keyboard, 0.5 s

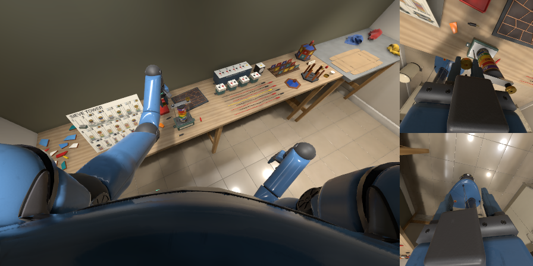R 429 741 200, 0 100 0, 73 0 -68, 69. L -230 657 579, -1 100 0, 81 0 59, 27. Base. Camera 909, 0 87 48, 100 0 0

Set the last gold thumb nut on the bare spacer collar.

L> d52 r36 s6 q8 x27
